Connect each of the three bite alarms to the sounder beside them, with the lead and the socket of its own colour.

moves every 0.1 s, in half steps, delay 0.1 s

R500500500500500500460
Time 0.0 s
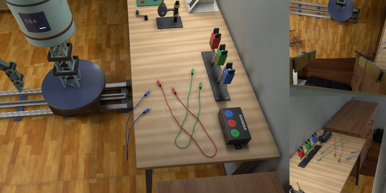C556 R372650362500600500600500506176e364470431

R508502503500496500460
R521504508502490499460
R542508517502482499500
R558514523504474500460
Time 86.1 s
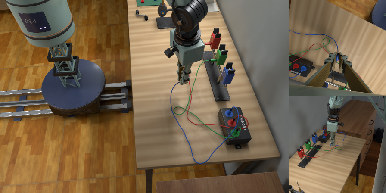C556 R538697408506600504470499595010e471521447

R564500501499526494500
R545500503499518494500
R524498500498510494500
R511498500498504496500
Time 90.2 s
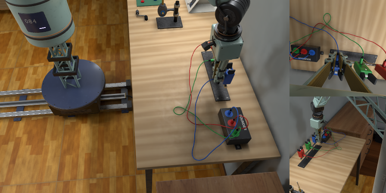C556 R574696410510599501493500600010e485538453

R498498501
R498500501500498500500
hold
hold
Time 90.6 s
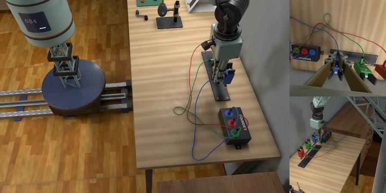C556 R574696410510599500493500600010e485538454

hold
R498500501500500500517
hold
hold
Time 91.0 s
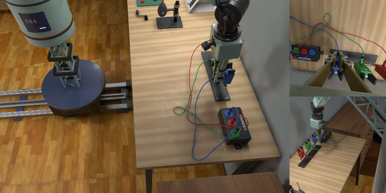C556 R574696410510599500493500600012e485538454

hold
R500500500
hold
R496492502
R491480499
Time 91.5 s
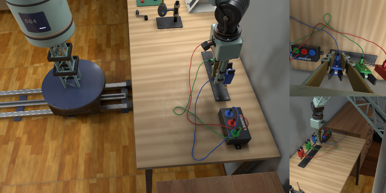C556 R574696410510599501493500600028e485538453

R482460499
R472442497
R457430497
R445426498
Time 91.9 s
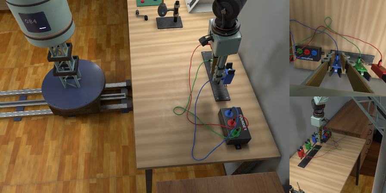C556 R570689410511599500493501600028e481530454

R440428497
R442432497
R451446497
R466462497
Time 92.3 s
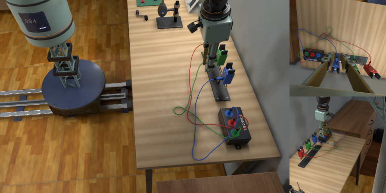C556 R558673409512599500493501600028e470513455

R482478499
hold
R498500501
hold
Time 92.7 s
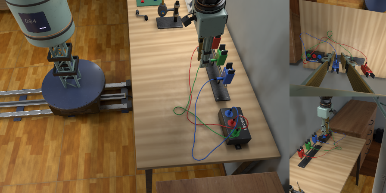C556 R553667409511599500493500600028e466508456

hold
hold
hold
hold
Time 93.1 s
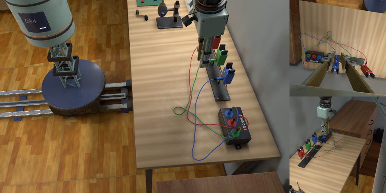C556 R553668409510599501493500600028e467508456

hold
hold
hold
hold
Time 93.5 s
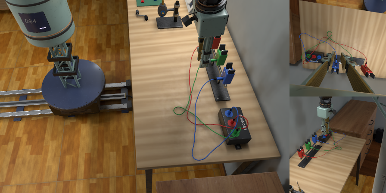C556 R553668409510599501493500600028e467508456

hold
hold
hold
hold
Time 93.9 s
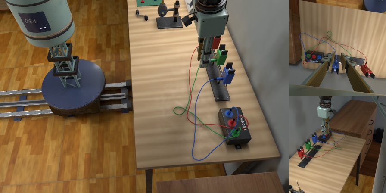C556 R553668409510599501493500600028e467508456

done
